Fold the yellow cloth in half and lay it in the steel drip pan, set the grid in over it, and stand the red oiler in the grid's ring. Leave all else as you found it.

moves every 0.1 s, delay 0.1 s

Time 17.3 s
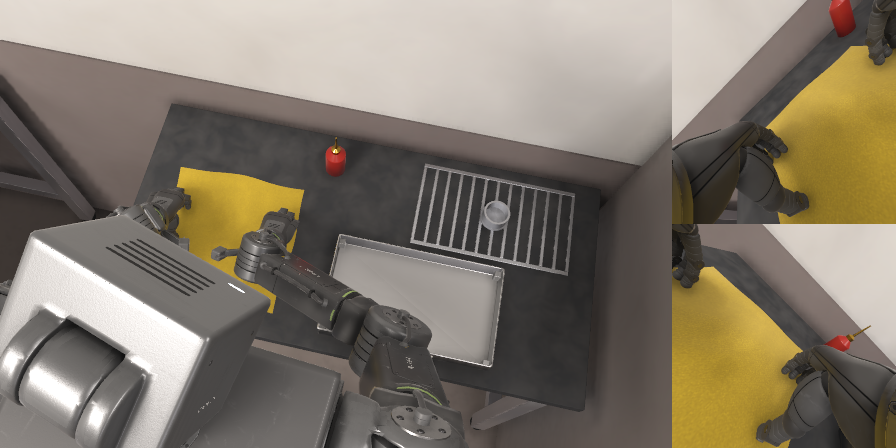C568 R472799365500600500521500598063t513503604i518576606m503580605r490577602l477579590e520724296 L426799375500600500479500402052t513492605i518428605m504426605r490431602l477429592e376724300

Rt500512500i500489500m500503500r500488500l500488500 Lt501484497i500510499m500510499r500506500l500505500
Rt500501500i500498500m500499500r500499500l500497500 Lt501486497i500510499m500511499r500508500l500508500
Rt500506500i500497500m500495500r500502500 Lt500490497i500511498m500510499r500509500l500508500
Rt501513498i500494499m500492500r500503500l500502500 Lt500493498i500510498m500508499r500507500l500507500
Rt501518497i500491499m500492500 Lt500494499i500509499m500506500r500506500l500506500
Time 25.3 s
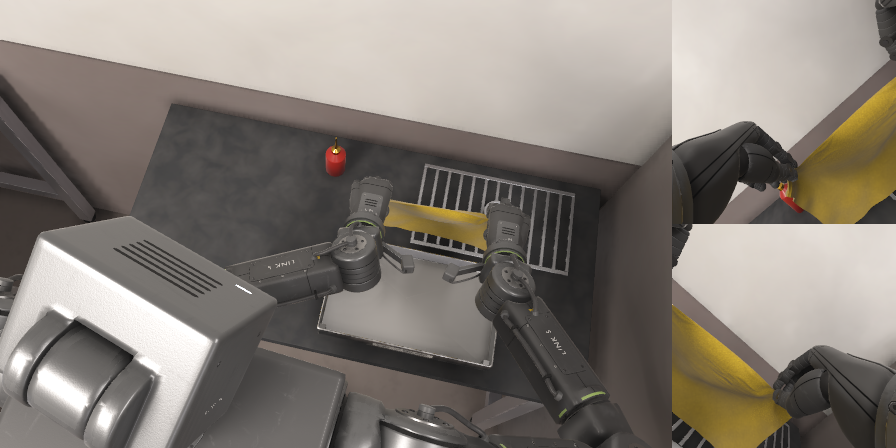C568 R568759358510591541520458588000t514538602i519549605m504551604r490545603l477547592e581702252 L521759368509590542480543412000t514466606i520457606m502462605r490462602l477460592e437729312

R494536478494500501500 L493536479494500501500e495496513
R492530465495500501500 L490530466494500501500e492500505
R489525455496500501500 L488526456495500501500e490507490
R488522451496500501500 L487523451495500501500e490511479
R488523450495500501500 L488524450495500501500
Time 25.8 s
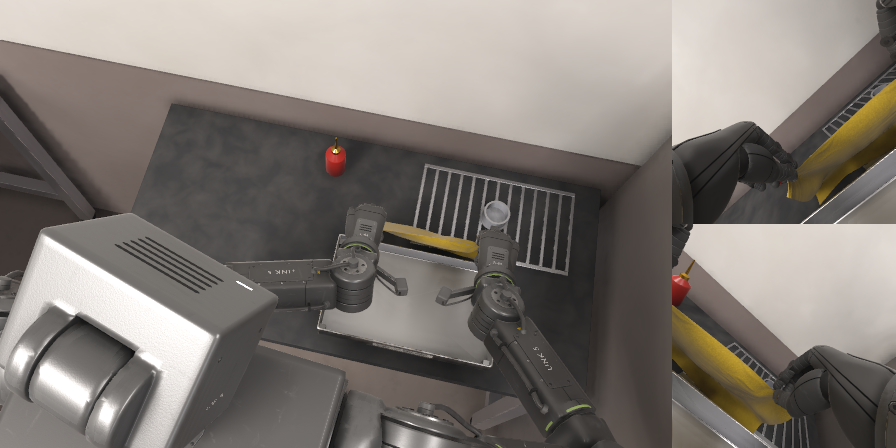C568 R566773348508594534521465591000t514538602i519549605m504551604r490545603l477547592e578705248 L519773359508593535479536409000t514465606i520457606m502462605r490462602l477460592e435728316

R489525453494500501500 L489526453494500501500
R490528456494500501500 L489528456494500501500
R490530458494500501500 L490529458493500502500e496507481
R490530460494500501500 L490530460493500502500e498505485
R491529464494500501500 L491529464494500501500e500503487
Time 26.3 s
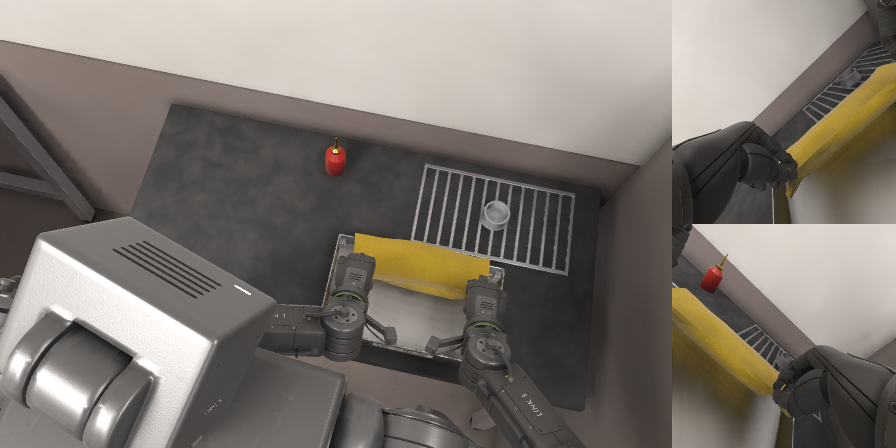C568 R562784329506596527522472593000t514538602i519549605m504551604r490545603l477547592e576705238 L514784340506596527479528406000t514465606i520457606m502462605r490462602l477460592e431732305

R493527470495500501500 L492527470495500501500e501503487
R495523478496500501500 L494523479e502502489
R496519485 L495519486497500501500
R497512492498500500500 L497512492
L498506496499500500500
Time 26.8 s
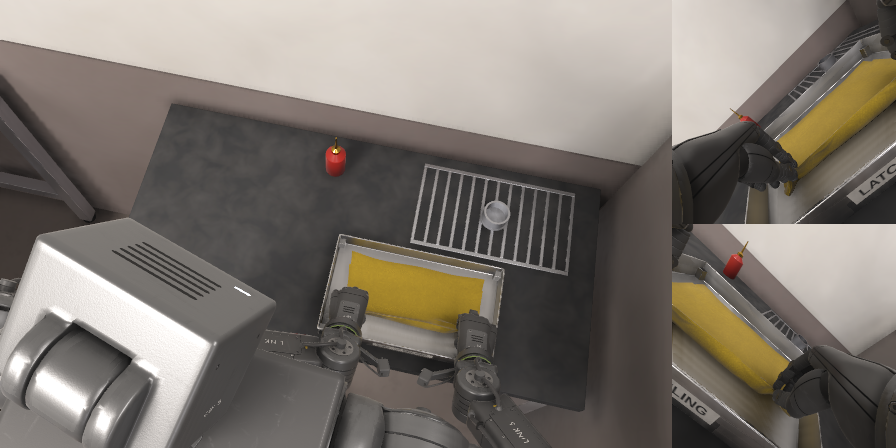C568 R559795318505598521522478595000t514538602i519549605m504551604r490545603l477547592e573708233 L512795329505598521478522405000t514465606i520457606m502462605r490462602l477460592e432734300

hold
hold
hold
R499495498 L498495499
R499489498t500504498i498495498m500500499r500504500l500503500 L498490498t500485495i497508497m501499499r499495500l499496500
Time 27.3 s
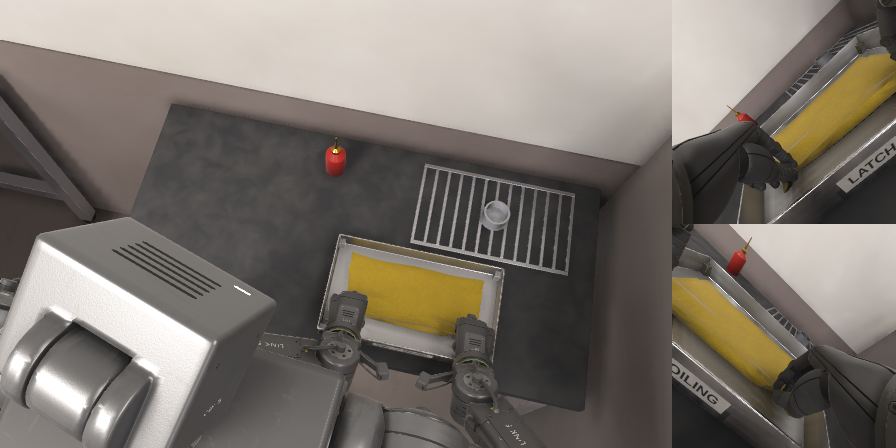C568 R559796317505598520522479595000t514538602i519548605m504551604r490545603l477547592e572709233 L511796328504598520478521405000t514465606i520457606m502462605r490462602l477460592e432734300

R499482498502500500500t499492501i499504500m500505501r500508500l500508500 L498482498501500500500t499502498i499493500m501488500r499488501l498486501
R499476499503500500500t499483502i499510500m500508501r500512500l500509500 L498477498503500499500t499514499i498486500m500483501r499482500l499480501
R499474499505500499500t499482503r500509499l500507500 L499474499505500499500t499517499i499484500m501482500r500487500l500483500e493503491
R499475500506500499500r500508500l500507500 L500475500506500498500i499488499m501487500r501492499l501491499e494503486
R499482500r500504500l500506500 L499483500505500499500t500507499i499496499m501494499r501494500l501496499e497503487
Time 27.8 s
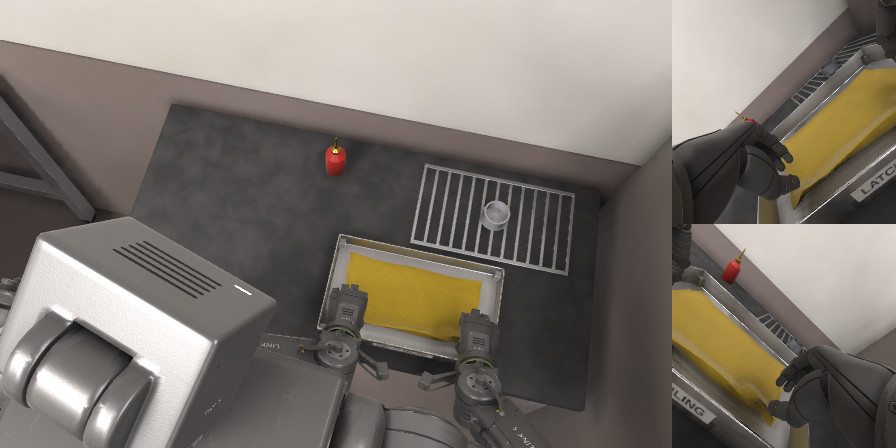C568 R559789316505597524522476595022t513523604i518557605m504558605r490556602l477556592e575705231 L511789327505597523478524405021t513477605i518443606m503444606r489445603l476441593e430734300

L499490500t500502500i500500499m500498500
Lr500497500
hold
L499500500
hold
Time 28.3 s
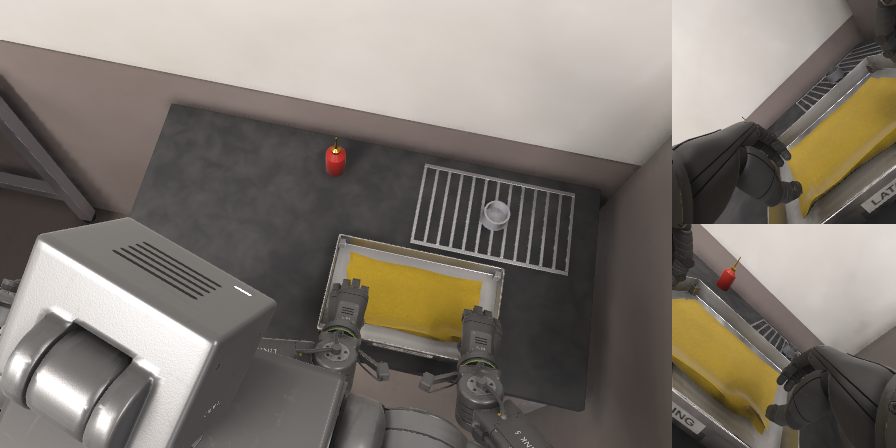C568 R559786317506596527522473594026t513520605i518558605m504559605r490559602l477561592e576703230 L511786328506596527479527406027t512481605i518441605m503441605r489441602l477439592e428735296

R500499505t500496500i500505500m500505500r500505500l500504500 L497499504500499498500t500505500i500495500m500495500r500494500l500494500
R504497514498502500500t500490500i500510500m500510500r500510500l500510500 L494497513499498496500t500511500i500489500m500489500r500489500l500489500e492502496
R509495529495504501500t500485500i500515500m500515500r500513500l501512500 L488494527498496491500t500514500i500486500m500486500r500487500l501487500e485503495
R515493544493507502500t500486500i500514500m500514500r500514500l501511499 L482492541496494487500r500490500e478502500
R519491556491509503500i500509500r500509500 L478489553496492483500e473500511
R522490563490511504500l500504499 L475488560495491481500l500499500
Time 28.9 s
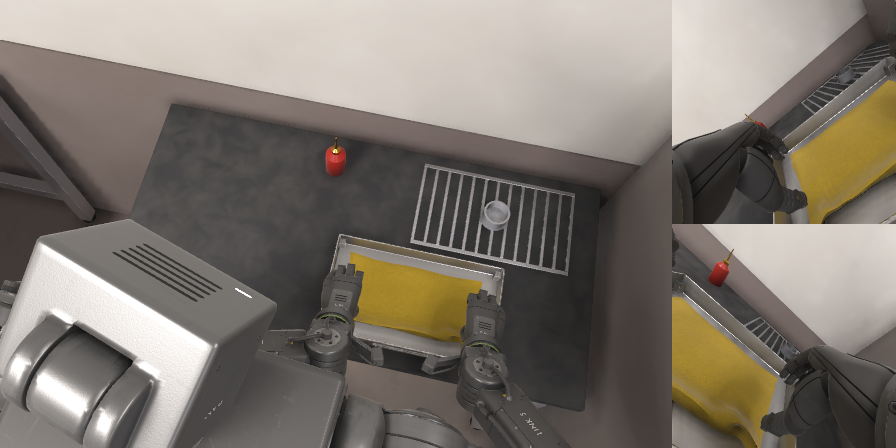C568 R562785324506597523525477594053t512507605i518573605m504572605r490572602l477574592e577704236 L509784334512596525484527405053t512493605i518428605m503428605r489428602l477426592e424736296

R523489567489511504500 L474488563495490480500
R523490567489510504500 L473487564495490480500
R522493567490509503500e493505565 L473487564495490480500
R522497566492508503500e487505567 L473487563495490480500
R522503565494506502500e480505568 L473487563495490479500
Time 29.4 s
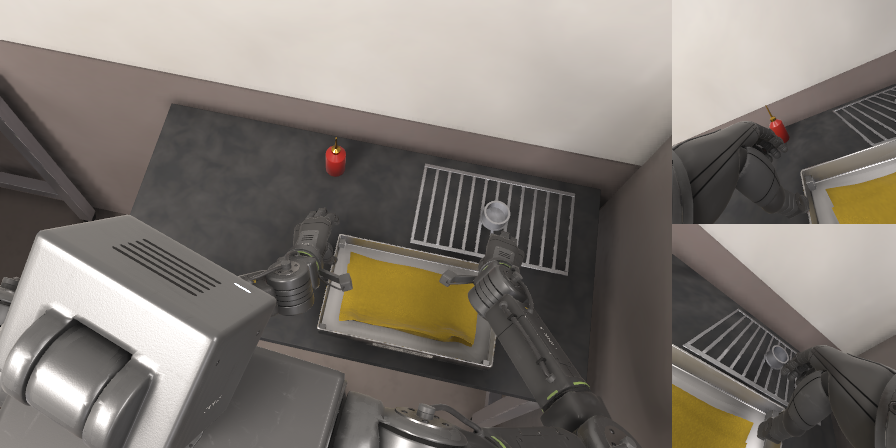C568 R573782353502600506541494591062t512502605i518576605m504577605r490577602l477577591e576707265 L499779362537591520505519402057t512495605i518426605m503426605r489426602l477425592e412734306

R521508563l500501500e473505567 L474487563495489479500
R518511554498502500500e471503560 L474488563495490480500
R514511541 L474488561495490480500
R509507526 L478491556495491482500
L483495548496492484500
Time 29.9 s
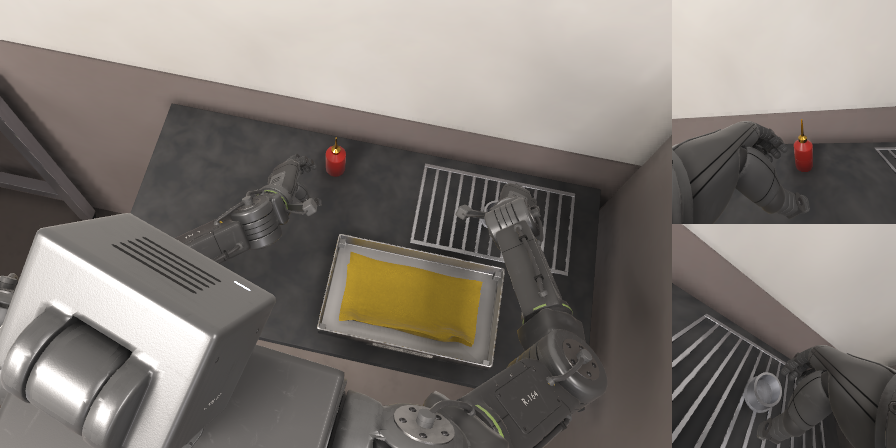C568 R580785374500600501545499589062t512502605i518576605m504577605r490577602l477578591e568708285 L491775386557580520521509403057t512495605i518426605m503426605r489426602l477425592e408731313

L493501537497494489500
L503507525498496493500
L507509514
L506507506
R499500499
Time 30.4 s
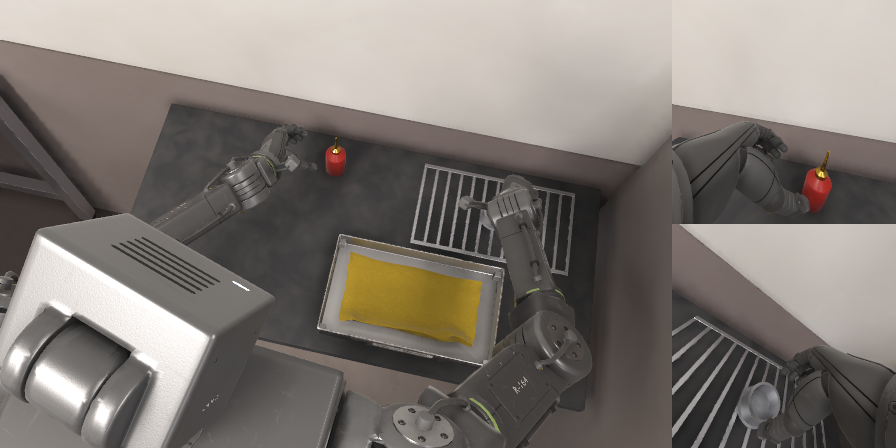C568 R581786378501600501545498589062t512502605i518576605m504577605r490577602l477578591e566708289 L489775401567571521530500405057t512495605i518426605m503426605r489426602l477425592e412729320

hold
hold
hold
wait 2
L500499499
hold
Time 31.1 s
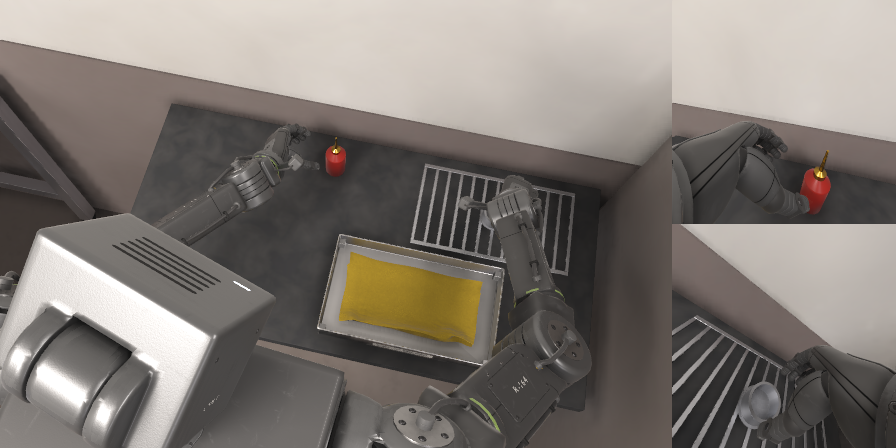C568 R582787378501600501545498589062t512502605i518576605m504577605r490577602l477578591e565708289 L490776402567571521530500405057t512495605i518426605m503426605r489426602l477425592e413729320

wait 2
R498505499
R498512499
R497519499
R497522500 L499499499
R498521499
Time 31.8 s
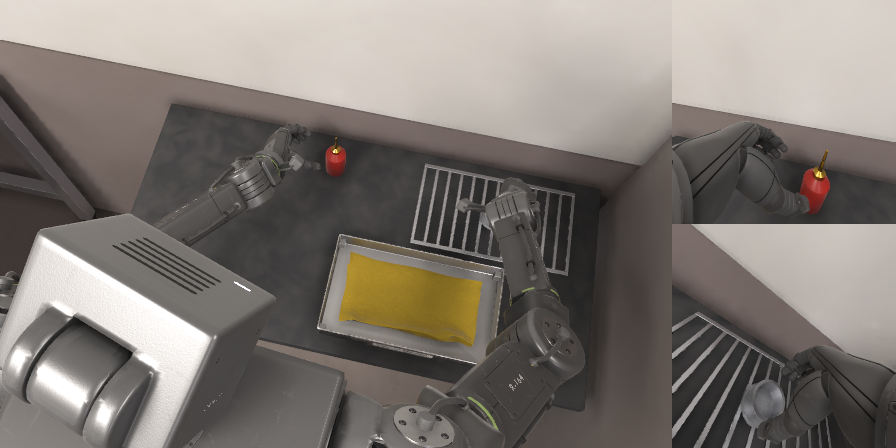C568 R581790378501600501545499589062t512502605i518576605m504577605r490577602l477578591e563709291 L490776402567571521530500405057t512495605i518426605m503426605r489426602l477425592e413729320

R499517499
R499511499
hold
hold
hold
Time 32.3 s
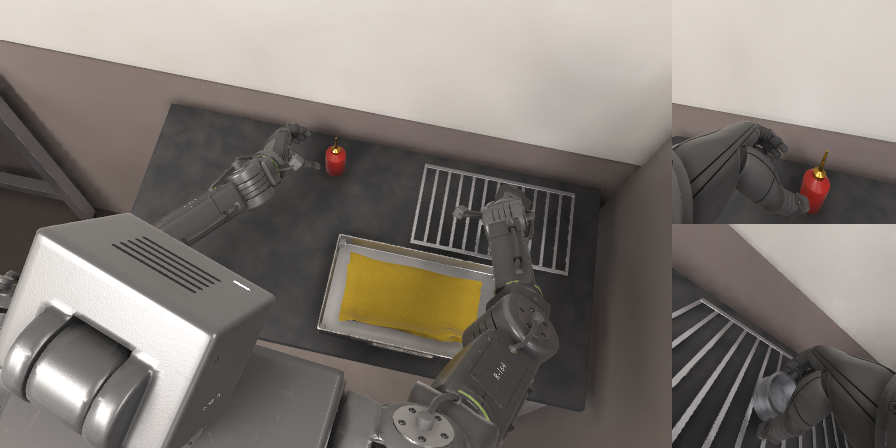C568 R581797378501600501545499589062t512502605i518576605m504577605r490577602l477578591e557711296 L490776402567571521530500405057t512495605i518426605m503426605r489426602l477425592e413729320

hold
hold
hold
R498498498
R498497498
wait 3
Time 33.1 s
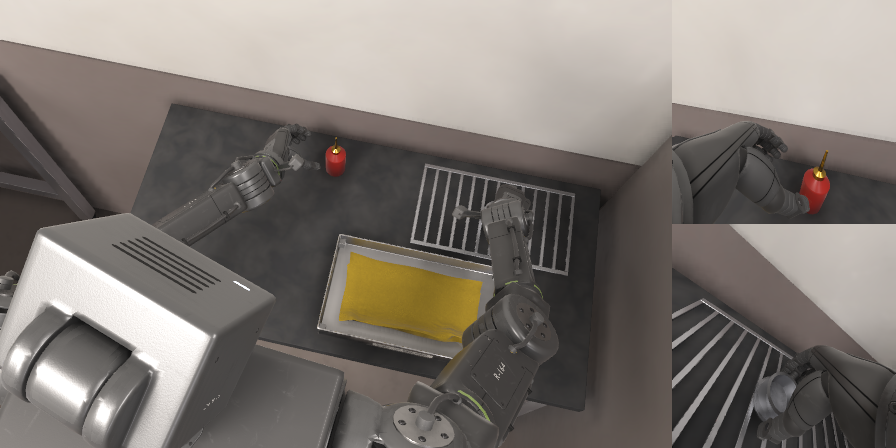C568 R581797378501600501545498589062t512502605i518576605m504577605r490577602l477578591e557711295 L490776402567571521530500405057t512495605i518426605m503426605r489426602l477425592e413729320

Ri500498500m500497500r500498500l500499501
Rt500503500i500495500m500495500r500496500l500497501
Rm500495500r500496500l500496501
Ri500495500m500495500r500495500l500495500
Rt500503500i500495500m500495500r500495500l500497500
Ri500495500m500495500r500495500l499499499
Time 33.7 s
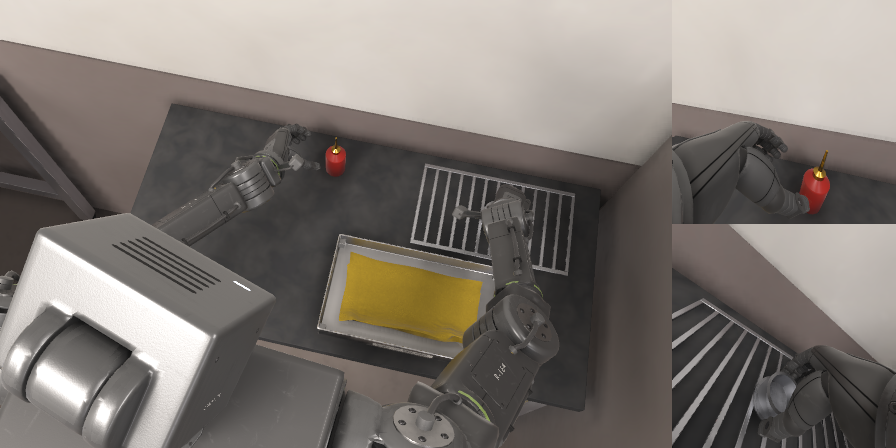C568 R581797378501600501545498589054t513505605i518571605m504571605r490572602l478572593e557711295 L490776402567571521530500405057t512495605i518426605m503426605r489426602l477425592e413729320

Rt500503500i500500499m500495500r500495500l499501499
Rt500503500i500501500m500501500r500495500l499503498
Rr500495500l499503498
Rt500503500r500495500l499506498
Rt500503500r500495500l499508498
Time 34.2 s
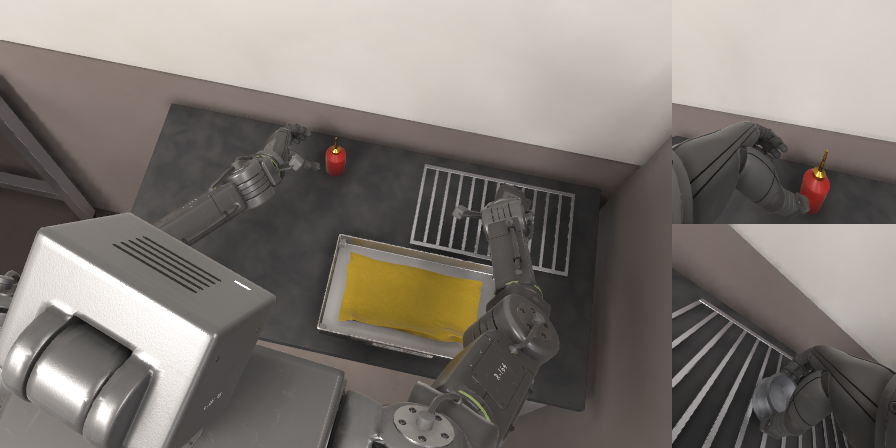C568 R581797378501600501545498589049t513508605i518570605m504569605r490565602l478568593e557711295 L490776402567571521530500405057t512495605i518426605m503426605r489426602l477425592e413729320

Rt500500499i500499500m500499500r500501500
Rt500508500i500495500m500497500l500505499
Rt501516498i500491499m500495499l500501500
Rt501521497i500489499m500494499
hold
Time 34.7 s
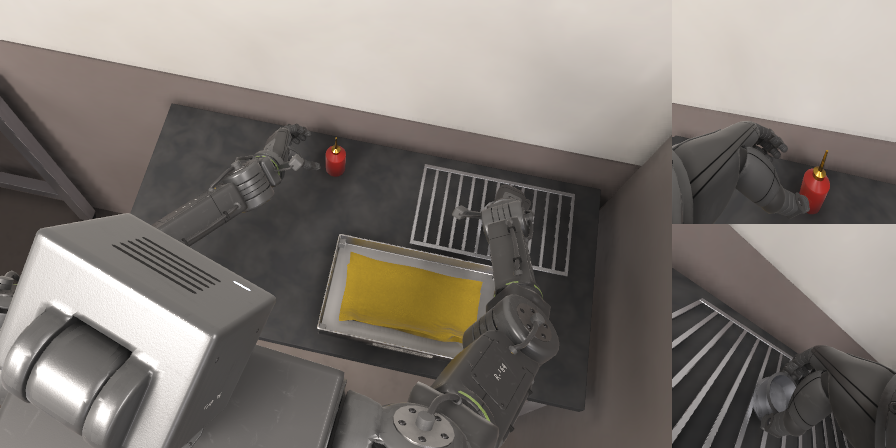C568 R581797378501600501545498589046t513510605i518568605m504568605r490564602l477575592e557711295 L490776402567571521530500405057t512495605i518426605m503426605r489426602l477425592e413729320

Rt501522496i499487499m500491499r500497500
Ri499487498
hold
Ri500487498
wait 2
R499491498
R499481498
R499467499
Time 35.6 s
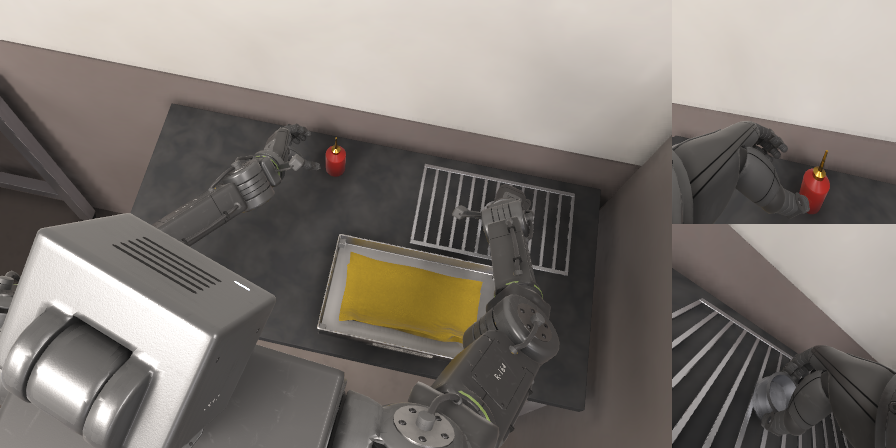C568 R581796378501600501545498589044t513511605i518568605m503567606r490561602l477574592e557711295 L490776402567571521530500405057t512495605i518426605m503426605r489426602l477425592e413729320

R498459498
R494458494
R488465488
R479477478501500499500e520496473
R469489469e515501469
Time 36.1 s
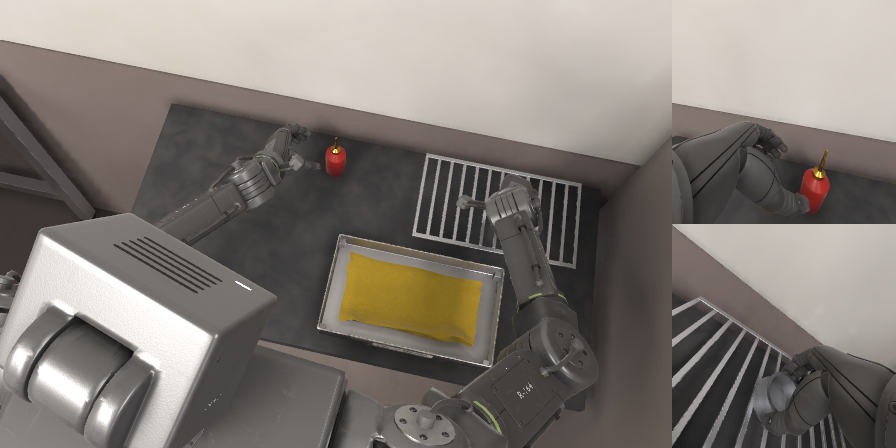C568 R580783377501600501545498589044t512511605i518568605m503567606r490561602l477574592e568708286 L490776402567571521530500405057t512495605i518426605m503426605r489426602l477425592e413729320

R460496460501500499500e512505464
R453499453501500499500e508508462 L500500499
R450500449501500498500e505509462 L504504500
R448501448e502509465 L509509502
R448501448501500498500e499509468 L515515504
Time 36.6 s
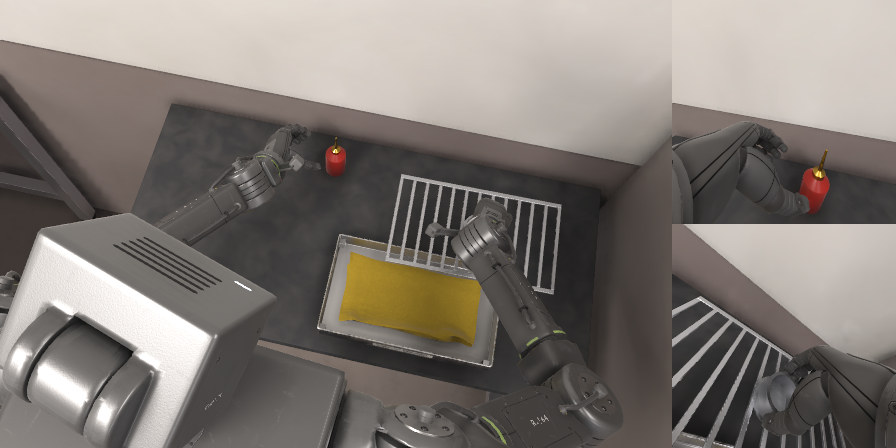C568 R565780361503600503545496589044t512511605i518568605m503567606r490561602l477574592e573710271 L490777402567571521530500405057t512495605i518426605m503426605r489426602l477425592e414729320

R448501448 L519520506
R450501450501500499500 L522523507
R453501453501500499500 L522523507
R461501461 L519520505
R470500471500500499500 L515515502
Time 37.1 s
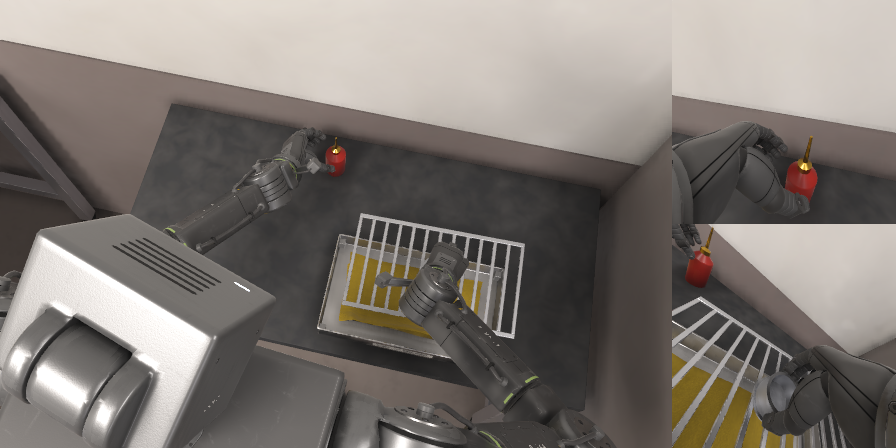C568 R545781341506600505545493589044t512511605i518568605m503567606r490561602l477574592e572714258 L498785405567571521530500405057t512495605i518426605m503426605r489426602l477425592e427727322

R482500483 L509509500
hold
hold
hold
hold
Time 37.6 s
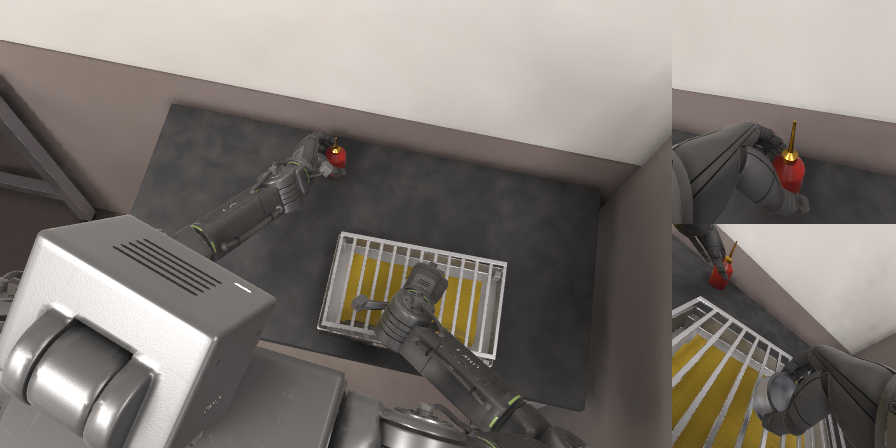C568 R537781334507600505545493589044t512511605i518568605m503567606r490561602l477574592e570716254 L502789405567571521530500405057t512495605i518426605m503426605r489426602l477425592e436724323

hold
hold
R499499499 L498498499
R499500499
hold
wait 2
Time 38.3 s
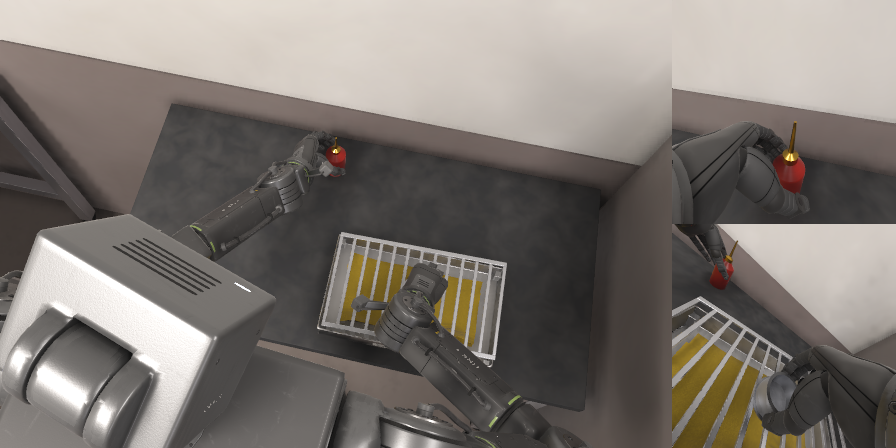C568 R537781334507600505545493589044t512511605i518568605m503567606r490561602l477574592e570716254 L502789405567571521530500405057t512495605i518426605m503426605r489426602l477425592e436724323

R499503500499500498500 Lt500498500i500503500m500503500r500502500l500502500
R498507501499501497500 Lt500496500i500506500m500505500r500505500l500505500
R498510501 Lm500505500
R498510500 Lt500496500i500505500m500505500r500505500l500504500
R497508499 Lt500496500i500505500m500505500r500505500l500505500
R496505497500501500500 Li500505500m500505500r500505500l500505500
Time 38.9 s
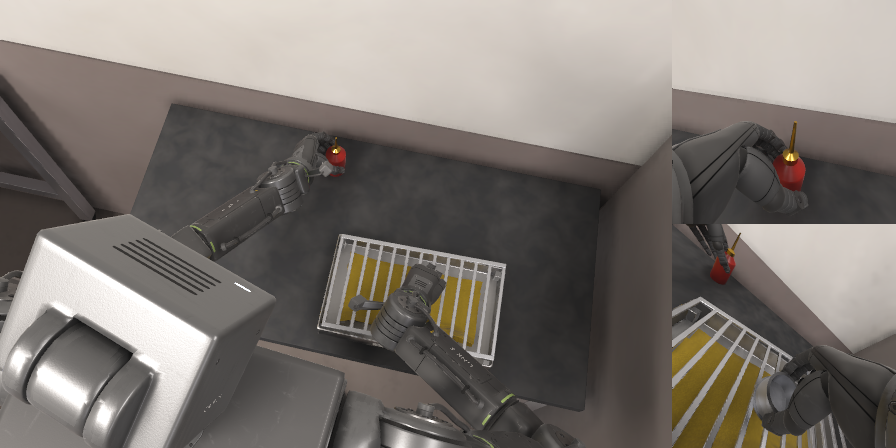C568 R537784334509600503546493589044t512511605i518568605m503567606r490561602l477574592e568718255 L502789405567571521530500405047t513492605i518432605m503431605r489431602l477430592e436724323

R496504497499501501500 Lt500496500i500505500m500505500r500505500l500505500
R497504498499500502500t503522496i498487498m501492498e500499504 Lt500496500i500505500m500505500r500505500l500505500
R499504499498500503500 Lt500496500i500505500m500505500r500505500l500505500
R500504500498500503500 Lt500499500i499500500m500505500r500506500l500505500
R501505500498500503500 Lt500495499i500502499m500501499r500505500l500504500
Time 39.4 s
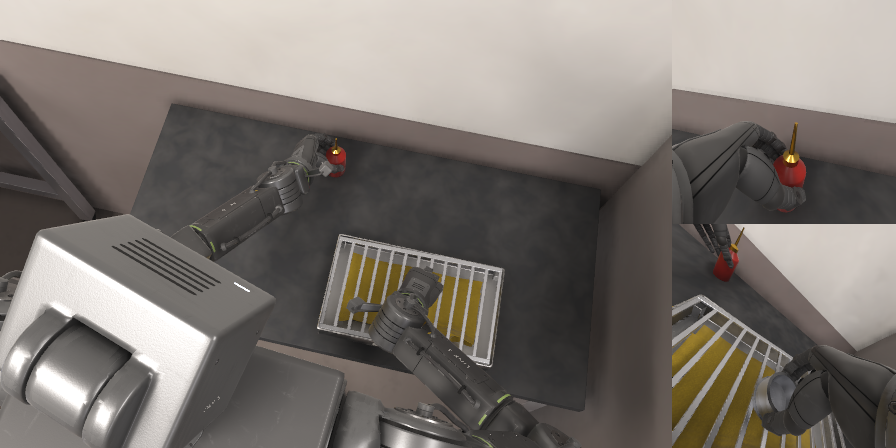C568 R536787334507600502546495588044t513511605i517568605m503567606r490561602l477574592e567718256 L502789405567571521530500405037t513488605i518439605m503438606r489438602l477438592e436723323

R501506500499500503500 Lt501486498i500505499m500502499
R501508500499500502500 Lt502478495i500510498m500504498
R500508500 Lt502478495i500510498m500506498
R500506500 Lt501479495i499513497m500508498r500504499l500502500
hold
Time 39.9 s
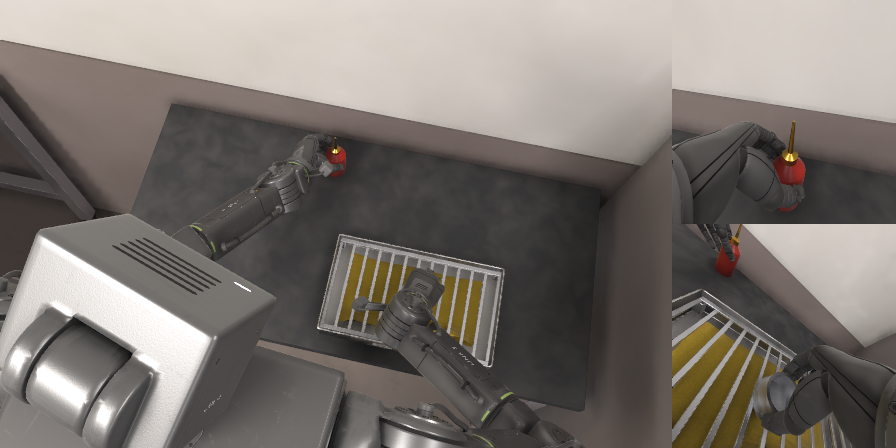C568 R537790334504600500546498589044t513511605i517568605m503567606r490561602l477574592e567718256 L502789405567571521530500405034t513484604i518439605m503438605r489443603l477442592e436723323

hold
hold
hold
Rt501522495i500488498
hold
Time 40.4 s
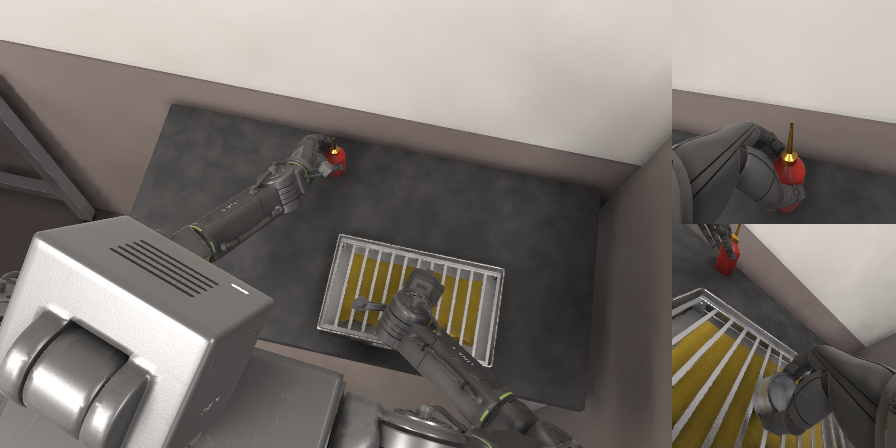C568 R537790334503600500546498589044t513511604i517567605m503567605r490561602l477574592e567718256 L502789405567571521530500405033t513485604i517439605m503439605r489444602l477443592e436723323

L500500500
hold
hold
L499499500
hold
hold
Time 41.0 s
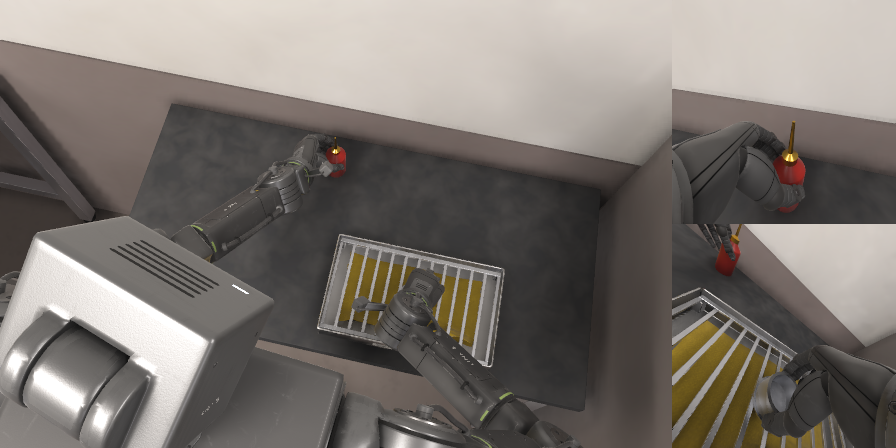C568 R537790334503600500546498589044t513511604i517567605m503567605r490561602l477574592e567718256 L502789405567571521530500405033t513485604i517439605m503439605r489444602l477443592e437723323

R499500499t500517498i500491499m501495499 L500491499t499479495e490503500
R499498499t500506500i500497500m500498500 L501481495e481507497
R499490499t500499500i500501500m500501500r500501500 L506471486e475512491
R499479499t500499500i500501500m500501500r500502500l500501500 L511465474e475514485
R500466499t500499500i500502500m500502500r500503500l500502499 L517462461500503499500e478514480
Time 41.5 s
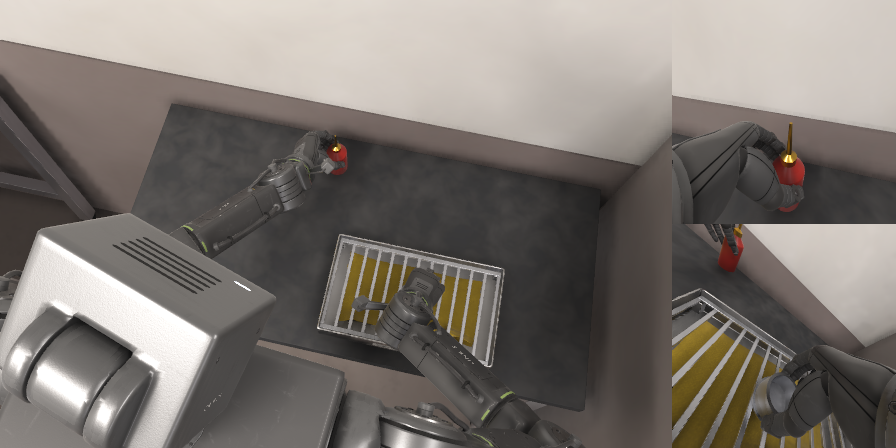C568 R537789334503600500547499589047t513509604i518568605m503568605r490561602l477574592e567718256 L503783404567571521531500405033t512485604i517439605m503439605r489444602l477443592e432725322

R503459500t500498500i500502500m500502500r500503500l500503499 L522464451500506499500e482513479
R514464501501498500500t500495500i500506500m500506500r500508500l500506498 L527474443500511499500e486511479
R527473504502496500500t500491500i500510500m500510500r500515500l500509496 L530485439500515500500e490510482
R544483507504494500500t500493500i500508500r500514500l500506497 L532494437500518499500e493508484
R556490509505492499500l500503499 L532498436500519499500e495506486
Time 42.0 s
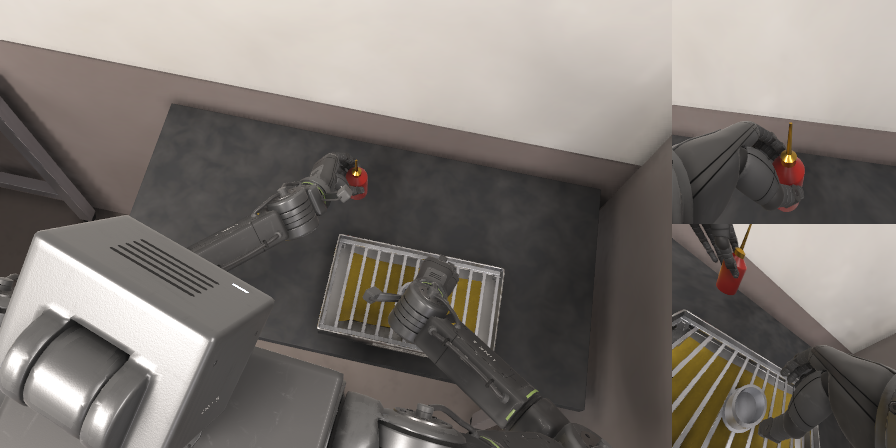C568 R542776335503600502544497590061t513502604i518576605m503576606r489574603l477581589e573712255 L513772383569571513519500402033t512485604i517439605m503439605r489444602l477444592e424731314

R565494510505491499500l499500500 L532499436500520499500e497505488
R569494511506491499500l500499500 L532499436501520499500e499503490
R570494512506491499500l500498501 L532500436500520500500e502503492
R570494511506491499500 L531500437500520500500e505502493
R569495511506491499500l500498501 L531500438500519500500e508501495
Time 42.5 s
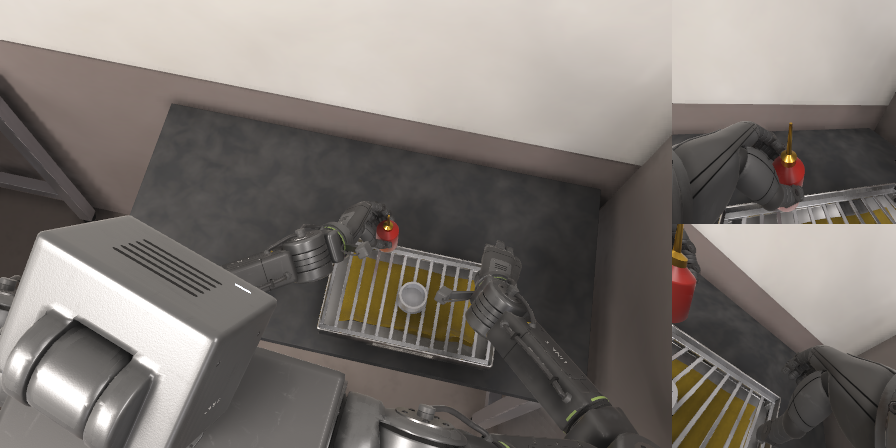C568 R569774340504599509533490594067t513500604i518579605m503579605r489579603l477581589e583698251 L526772356570571495492500400033t512485604i517439605m503439605r489444602l477444592e423733308

R565495510506491499500l500499500 L529500442500518499500
R553495508505493499500 L524499452500515499500
R539496506504495499500l500501500 L517499465500511499500
R522497503l500499501 L509499479500507500500
R510498501
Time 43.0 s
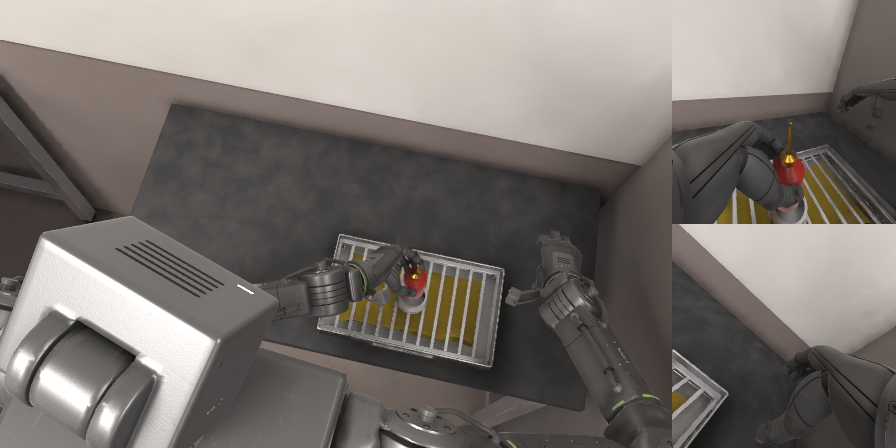C568 R592772343503599516522483596067t513500604i518579605m503579605r489579603l477580590e587691252 L537772335568571480471500404033t512485604i517439605m503439605r489444602l477444592e426733306

Rl500499500
Rl500501500
hold
hold
L499500500500500501500
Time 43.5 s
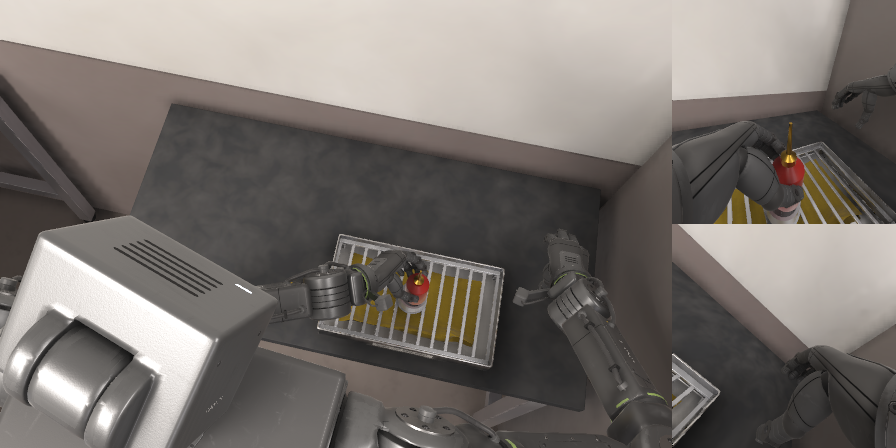C568 R594772344503598517522483596067t513500604i518579605m503579605r489579603l477579590e587690252 L537772334567571478469500405033t512485604i517439605m503439605r489444602l477444592e427733306

L500501500501500503500
L500503500501500504500
L500505500501500504500
L499508499
L499510499
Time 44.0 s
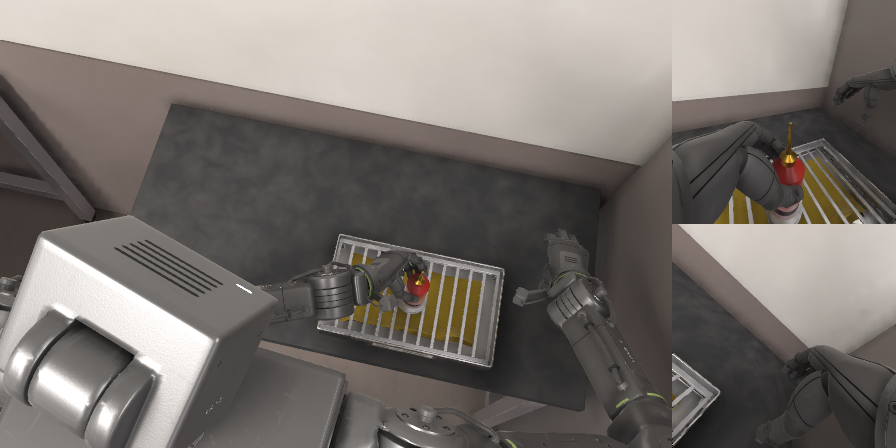C568 R594772344503598517522483596067t513500604i518579605m503579605r489579603l477580590e587690253 L538774334564574479469500405033t512485604i517439605m503439605r489444602l477444592e428733306

L499513499
L499515499
L499515499t502479495
L499514499
L498510499
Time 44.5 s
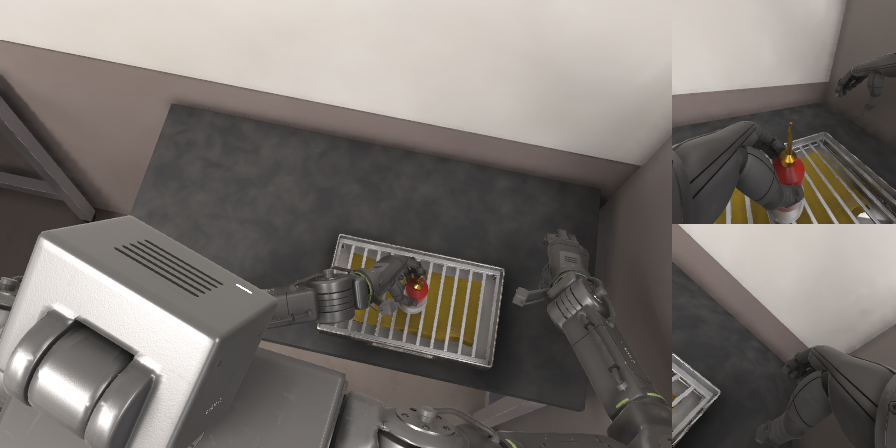C568 R594772344503598517522483596067t513500604i518579605m503579605r489579603l477580590e587690252 L538779334564574479469500405033t512485604i517439605m503439605r489444602l477444592e430733305

hold
hold
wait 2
R499499500 L498501500t500489498i500506499m501504499r500501500
L497500500t499500500i500500501m500500501r500499500
L496497501t500501500i500499500m500499500l500499500
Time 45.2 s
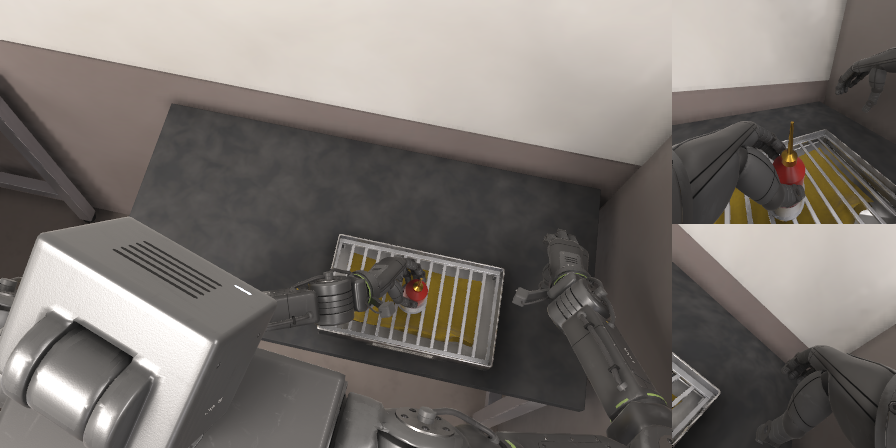C568 R594772344503598517522483596067t513500604i518579605m503579605r489579603l477580590e587690253 L538781334564574479469500405034t513486604i518439605m503439605r489444602l477444592e430733304

L493494502t500501500i500498500m499498500r500498500l500498500
L488487503t500501500i500498500m500498500r500497500l500497500e487500508
L482481504t500502500i500497500m500497500r500496500l500496500e480500511
L477474506t500508500i500492500m500492500r500488500l500487500e474499513
L473469507t500512500i500487500m500487500r500483500l499481499e470498514
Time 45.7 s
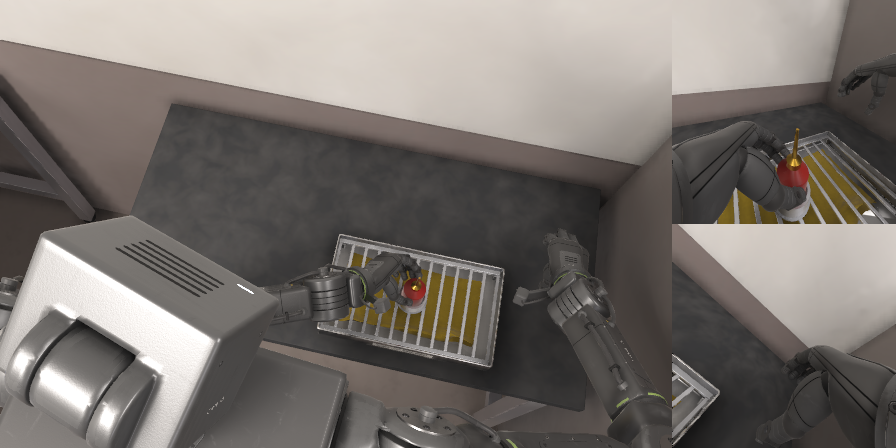C568 R594772344503598517522483596067t513500604i518579605m503579605r489579603l477580590e587690253 L535778335564574479469500405039t513488605i518436606m503436606r489441602l477441592e426733306

L468463509t500515500i500483500m500483500r501483501l499480497e466496516
L464459510t500512500i500486500m500486500r500485500l500486496e462494518
L462457511r500489500l501493497e462492518
L464459510r500493499e465491517
L470466508e472491514
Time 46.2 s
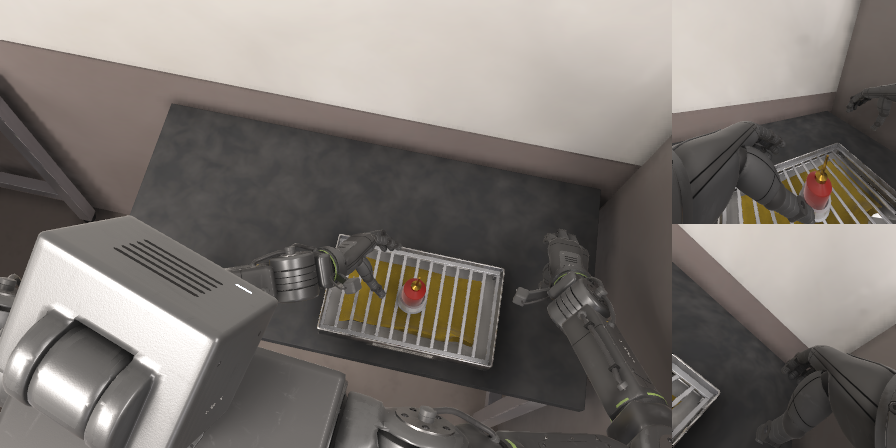C568 R594772344503598517522483596067t513500604i518579605m503579605r489579603l477580590e587690253 L522763339564574479470500405076t513505605i518416606m503417606r489418603l476417588e412732312

L478475506e480493511
L487485503e489495507
L494493501
hold
hold
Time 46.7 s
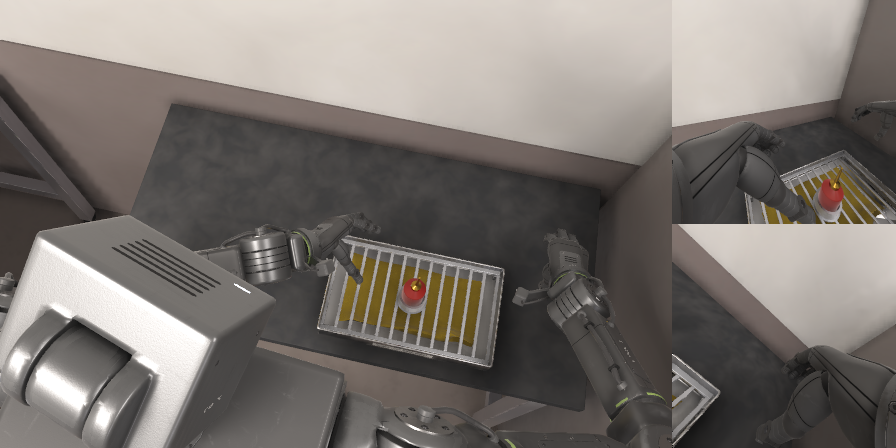C568 R594772344503598517522483596067t513500604i518579605m503579605r489579603l477580590e587690253 L514754342564574479469500405078t513506605i518416606m503416606r489415602l477416588e404729316

hold
hold
L498500499
hold
hold
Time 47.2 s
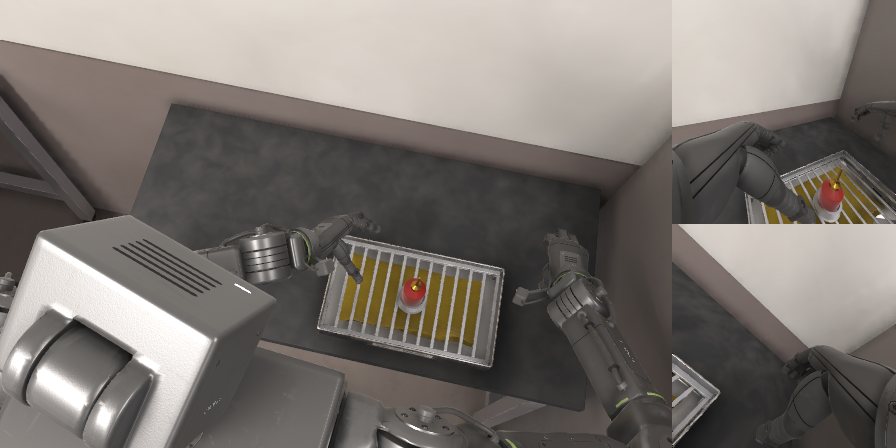C568 R594772344503598517522483596067t513500604i518579605m503579605r489579603l477580590e587690253 L514754342564574479469500405077t513506605i518416606m503416606r489415602l477416588e404729316

hold
hold
hold
hold
hold
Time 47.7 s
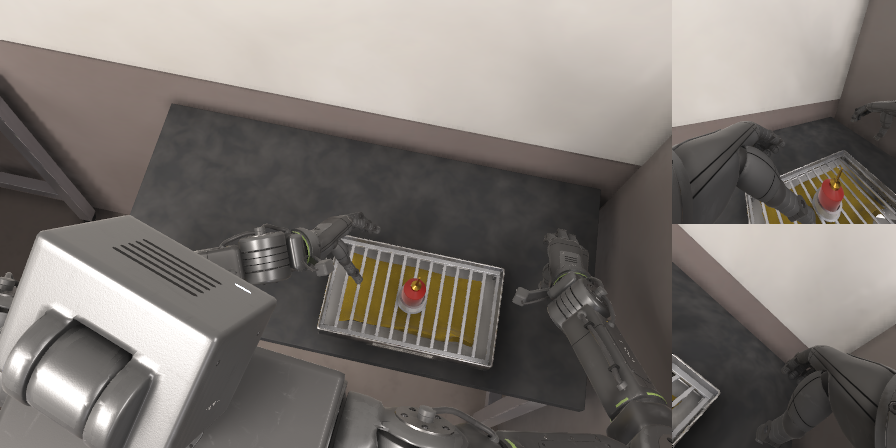C568 R594772344503598517522483596067t513500604i518579605m503579605r489579603l477580590e587690253 L514754342564574479469500405077t513506605i518416606m503416606r489415602l477416588e404729316

done
